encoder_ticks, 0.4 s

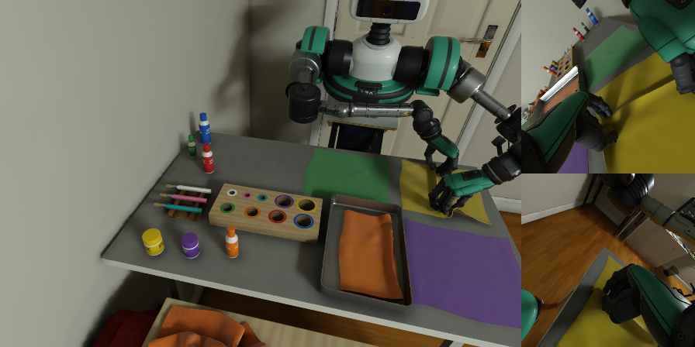R joints 93 -2 -90 100 74 -55 9, 301 248 13, 0 0 -100, -7 100 0, 2, tips 16 41 118, 21 61 122, 4 55 122, -12 63 122, -28 65 109. L joints 47 60 -27 101 99 -86 -59, 480 257 15, 0 0 -100, -6 100 0, 31, tips 15 -27 124, 21 -71 125, 4 -73 125, -13 -54 122, -28 -60 110. Torso joints 165. Base. Camera 1253 -58 630, -76 -22 -61, -28 96 1
3109,2028,1019,3186,2894,1424,2155,2,16,41,118,21,61,122,4,55,122,-12,63,122,-28,65,109,2583,2728,1745,3202,3179,1066,1371,31,15,-27,124,21,-71,125,4,-73,125,-13,-54,122,-28,-60,110,165,0,0,2048

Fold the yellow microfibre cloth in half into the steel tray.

3104,2028,1015,3183,2892,1428,2153,0,19,62,110,20,45,118,5,42,119,-13,53,122,-27,55,110,2580,2726,1744,3199,3179,1068,1368,0,20,-66,108,20,-48,119,4,-60,122,-12,-64,122,-28,-66,110,165,0,0,2048
